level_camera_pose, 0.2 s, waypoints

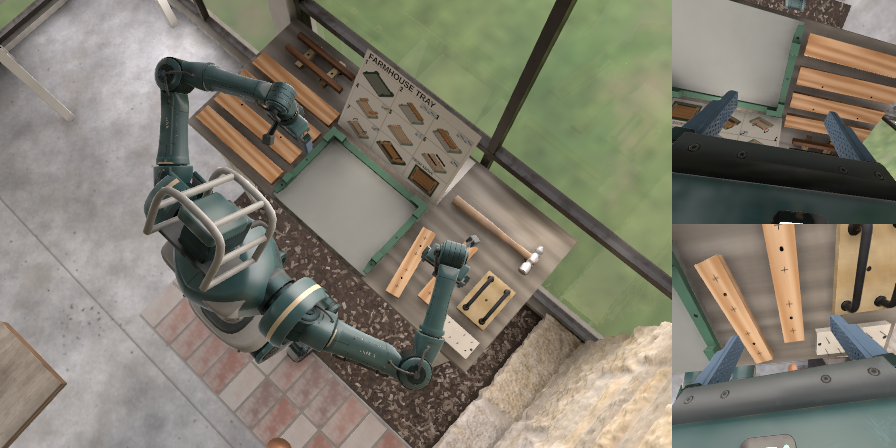R 199 1615 323, -1 100 1, 78 1 -62, 110. L -208 1449 672, 0 100 0, -73 0 69, 110. Base. Camera 1744, -6 96 28, 100 6 0
R550904331499600501578501438110 L448862418500600500427500569110 B500500500

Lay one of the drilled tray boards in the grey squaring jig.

R550905334500600499573499432110 B499500500
